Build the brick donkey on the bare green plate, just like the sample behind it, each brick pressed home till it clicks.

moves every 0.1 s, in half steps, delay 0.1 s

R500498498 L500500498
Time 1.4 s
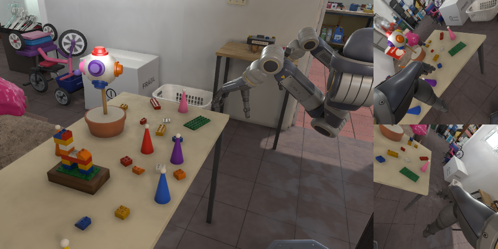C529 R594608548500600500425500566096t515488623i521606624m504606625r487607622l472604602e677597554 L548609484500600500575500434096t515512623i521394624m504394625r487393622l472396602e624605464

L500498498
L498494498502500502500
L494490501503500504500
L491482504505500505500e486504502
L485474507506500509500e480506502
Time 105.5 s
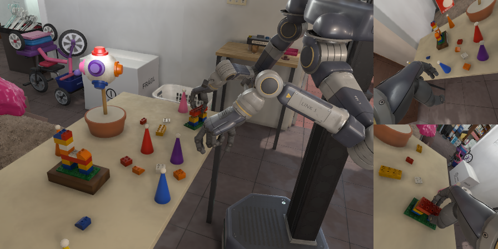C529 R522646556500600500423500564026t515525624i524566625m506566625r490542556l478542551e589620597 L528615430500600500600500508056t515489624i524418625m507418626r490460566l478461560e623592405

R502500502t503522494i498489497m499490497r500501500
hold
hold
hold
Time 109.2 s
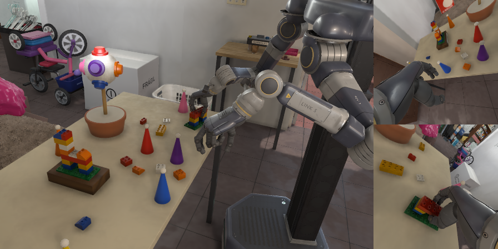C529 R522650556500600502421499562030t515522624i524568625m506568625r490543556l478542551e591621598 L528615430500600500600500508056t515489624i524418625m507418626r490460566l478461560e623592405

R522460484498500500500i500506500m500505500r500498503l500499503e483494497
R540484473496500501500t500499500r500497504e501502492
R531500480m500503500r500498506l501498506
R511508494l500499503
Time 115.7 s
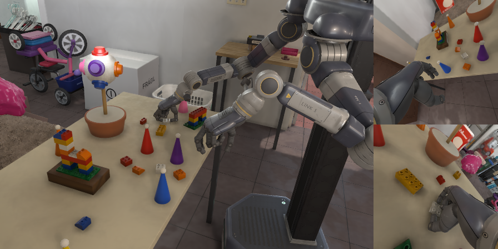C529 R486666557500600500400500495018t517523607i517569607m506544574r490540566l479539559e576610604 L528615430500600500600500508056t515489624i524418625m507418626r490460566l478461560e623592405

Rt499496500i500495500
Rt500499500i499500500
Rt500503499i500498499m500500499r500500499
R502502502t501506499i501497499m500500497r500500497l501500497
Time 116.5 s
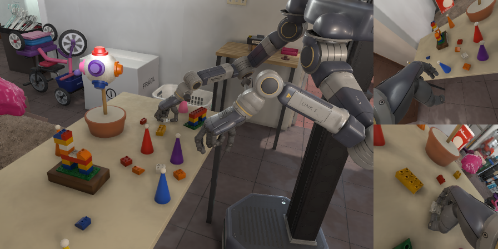C529 R486666557500600500400500495016t517524606i517567607m506544570r490540562l479539556e576610604 L528615430500600500600500508056t515489624i524418625m507418626r490460566l478461560e623592405

Rt500503499m500500497r500500497l500500498
Ri501495499m500500497r500500497l500500498
hold
R502496502m500500497r500501497l500501498
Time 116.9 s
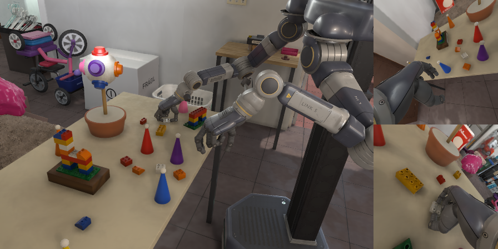C529 R486666557500600500400500495016t517525606i517567607m506544566r490540559l479539554e576610604 L528615430500600500600500508056t515489624i524418625m507418626r490460566l478461560e623592405

R502486502
R506470501498504502500m500500497
R515456503498510502500m500501498r499501499l500501499
R527450501500516500500
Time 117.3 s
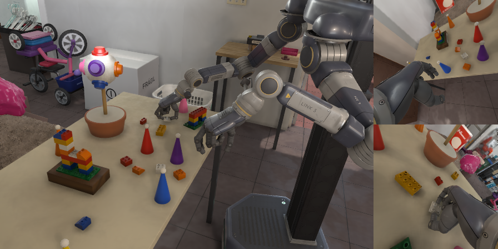C529 R487661557499600499400499499016t517525607i518567608m506544563r490541557l479540552e578611605 L528615430500600500600500508056t515489624i524418625m507418626r490460566l478461560e623592405

R539450501500526500500
R547456500500532500500r500501499l500501499e513510496
R553460501500532498500
R557464500500532498500
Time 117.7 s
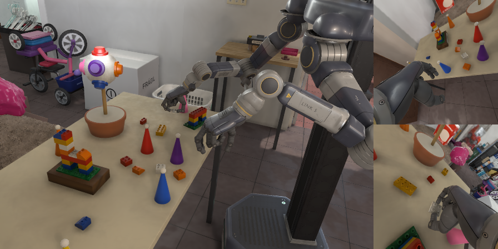C529 R498650557500600499403500523016t517525607i518567608m506545563r490542556l478542551e581613604 L528615430500600500600500508056t515489624i524418625m507418626r490460566l478461560e623592405

R559468500500534500500
R561472499502534500500
R563474501502532498500e510512486
R561478499500530498500e508510486
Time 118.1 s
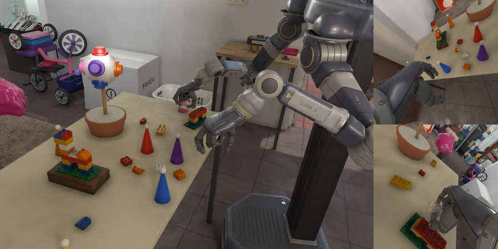C529 R510644557499600500410499544016t517525607i518567608m506545563r490542556l478542551e585617600 L528615430500600501600500508056t515489624i524418625m507418626r490460566l478461560e623592405

R559484500500530498500
R553494501502526498500
R541506501502520500500
R526516499500514500500
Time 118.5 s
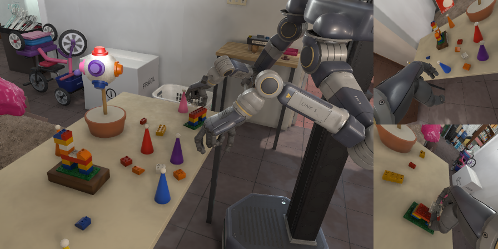C529 R520643557499600500421500561016t517525607i518567608m506545563r490542556l478542551e589620597 L528615430500600501600500508056t515489624i524418625m507418626r490460566l478461560e623592405

R514520500
R506520501
R501514504
R500508502
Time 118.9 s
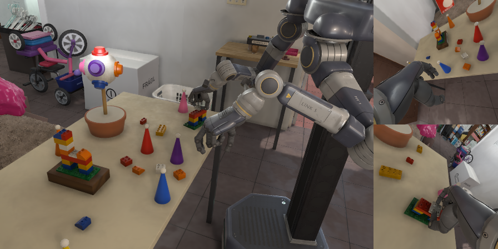C529 R522647557499600500422500563016t517525607i518567608m506545563r490542556l478542551e592622596 L528615430500600500600500508056t515489624i524418625m507418626r490460566l478461560e623592405

R502504502
hold
hold
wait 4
R501502504490500500500
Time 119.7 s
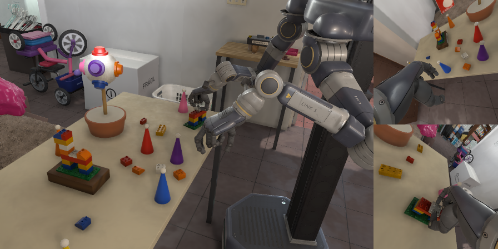C529 R522647557500600500422500563016t517525607i518567608m506545563r490542556l478542551e592622596 L528615430500600500600500508056t515489624i524418625m507418626r490460566l478461560e623592405

R501504506482500501500
R503504504486500500500
R502506502e505500505
hold
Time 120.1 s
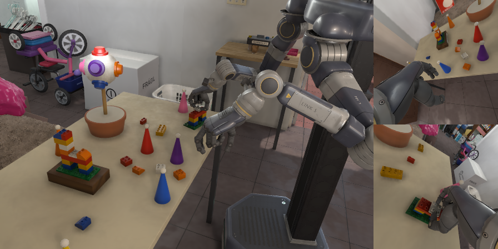C529 R522648557500600490422506563016t517525607i518567608m506545563r490542556l478542551e597623596 L528615430500600500600500508056t515489624i524418625m507418626r490460566l478461560e623592405

R500502502
R503502504
hold
R500502502
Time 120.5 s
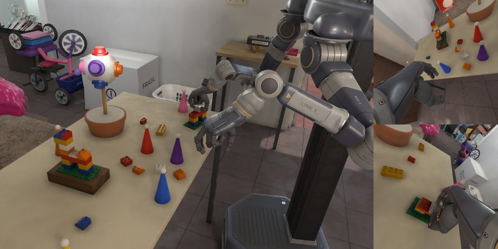C529 R522649557500600491422506563016t517525607i518567608m506545563r490542556l478542551e597623596 L528615430500600500600500508056t515489624i524418625m507418626r490460566l478461560e623592405

hold
R500504502
R502508502
R504510501
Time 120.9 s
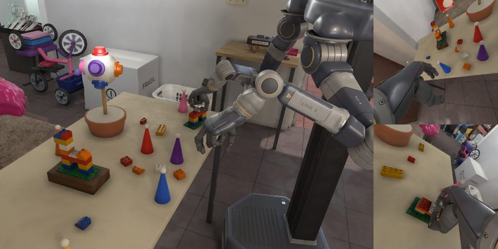C529 R522649557500600491422506563016t517525607i518567608m506545563r490542556l478542551e597623596 L528615430500600500600500508056t515489624i524418625m507418626r490460566l478461560e623592405

R504510501
hold
Rt498502499r500501500
R502504500
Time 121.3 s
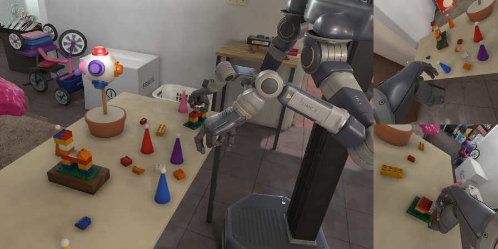C529 R522650557499600491422505563015t518525606i518567607m506545563r490542556l478542551e598624596 L528615430500600501600500508056t515489624i524418625m507418626r490460566l478461560e623592405

hold
Ri501495498
Rt499503499i501493498
R502506502t499507498i501490496m500500501r500500501l501500501
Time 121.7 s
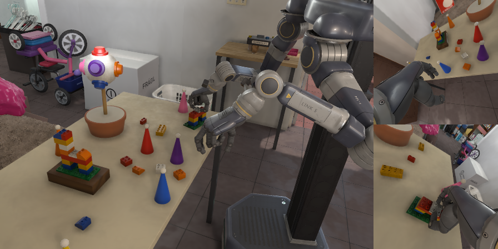C529 R522650557499600491422505563015t517525606i518567607m506545563r490543556l478542551e597623596 L528615430500600501600500508056t515489624i524418625m507418626r490460566l478461560e623592405

R502508502t500510497i502488495
R502510502t500510496i502488495r499500500
R502514502m500500499r500500499
R502518502l500500499
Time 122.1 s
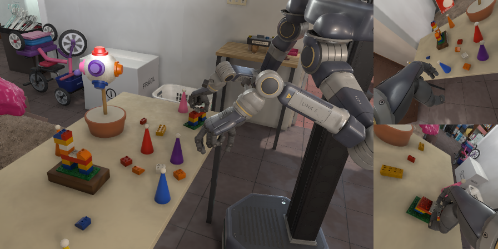C529 R522650557499600490422505563015t517525606i518566606m506545564r490543557l479542552e598624596 L529615430500600501600500508056t515489624i524418625m507418626r490460566l478461560e623592405

R502520500
R502520502t501511497i502489497
R502520502
hold
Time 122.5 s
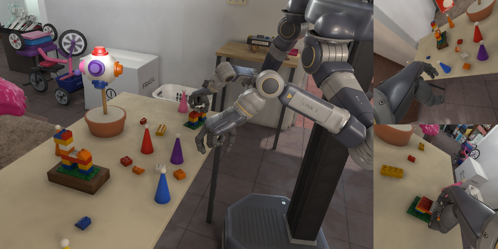C529 R522651557499600490422505563015t517526605i518567606m506545563r490543556l478542551e598624596 L529615429500600501600500508056t515489624i524418625m507418626r490460566l478461560e623592405

hold
hold
hold
R502508500t500505499i500494499
R502502500t500499500i500499500
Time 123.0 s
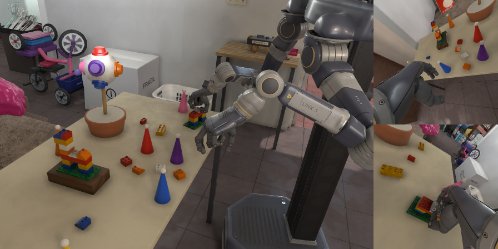C529 R522651557499600490422505563015t518526606i518566606m506545563r490543556l478542551e598624596 L529615430500600501600500508056t515489624i524418625m507418626r490460566l478461560e623592405

R502502500t500498500i500501500
R502500500t500497501i500502500
R504488499t500496501i500504500
R508476497t499494501i499505500m500499503r500499502l500499501
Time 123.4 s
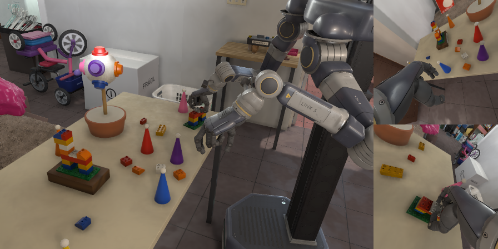C529 R522649557500600491422506563020t517522607i518570606m506545563r490543556l478542551e597624596 L528615430500600500600500508056t515489624i524418625m507418626r490460566l478461560e623592405

R522478484510500500500t499496500i499505501m500499507r500497503l501497503
R536488471518500501500m500498507r500498506l500499504
R527498479514500500500m500499507r500499504l500499503
R511508494i500501501m500500505r500500503l500500506e492498499
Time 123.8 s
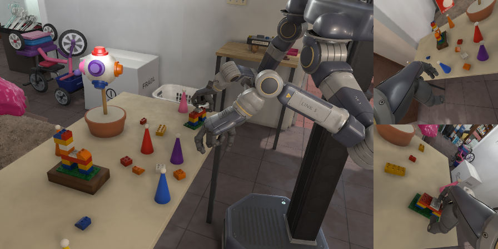C529 R527647553500600500422500563024t516519607i517574607m506543570r490540561l478540554e594623594 L528615430500600500600500508056t515489624i524418625m507418626r490460566l478461560e623592405

R502516502m500501504r500500502e503500504
R500520502r500500502l501499504
R502524502r500500502
R504528499r500500502
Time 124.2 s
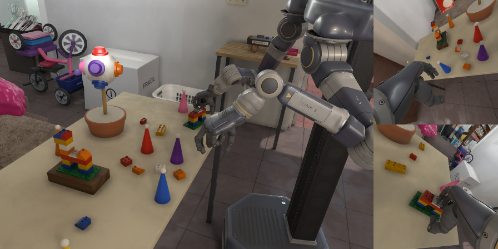C529 R527649553498600500422498563024t516519607i517573605m506544574r490540563l479539559e595623594 L529615430500600500600500508056t515489624i524418625m507418626r490460566l478461560e623592405

R504528499i499503503r500500502
Rr500500502
R504506499i499503505
R504486499
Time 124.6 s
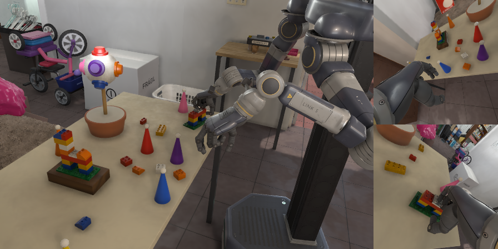C529 R527649553498600501422497563025t516519607i517574606m506544574r490540566l479539560e595624594 L529615430500600501600500508056t515489624i524418625m507418626r490460566l478461560e623592405

R502486502i499502505
R502492502i500501501
Ri500499499
hold
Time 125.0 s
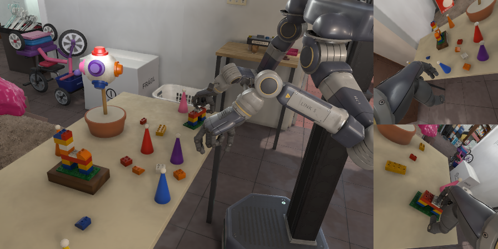C529 R527647552500600500422500563026t516519607i516576609m506544574r490540566l479539560e594623594 L528615430500600500600500508056t515489624i524418625m507418626r490460566l478461560e623592405

R502498502 L501500504
R500488502i500499499 L494506509500498500500
R501474506 L487514519500494500500
R507460519500498500500e490492514 L477526529498486500500
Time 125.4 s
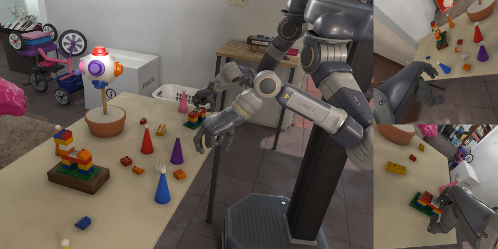C529 R527645553500600500422500563025t516519607i516575608m506544574r490540566l479539560e592623594 L527617431500600501599500510056t515489624i524418625m507418626r490460566l478461560e621593405

R512450534500494500500e500492524 L467536541498478500500
R517448560500490500500e524496532 L459548552500470500500
R522452579500486500500e547500536 L452556559500466500500
R526458587500484500500e564500537 L450558560498466500500
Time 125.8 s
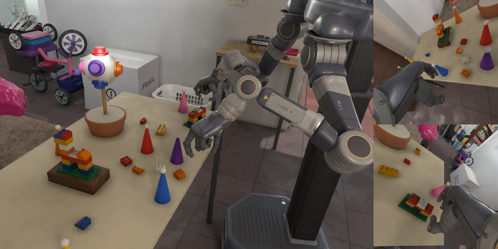C529 R530634565500600500418500557025t516519607i516575608m506544574r490540566l479539560e597622601 L517627442500600500595500531056t515489624i524418625m507418626r490460566l478461560e605600408

R528464590500484500500e568496537 L451558557498466500500
R529470592500486500500e569494534 L455560553500466502500
R527472595500486500500e569490532 L462558547500468502500
R527472595500486500500e566484531 L472552536498474500500
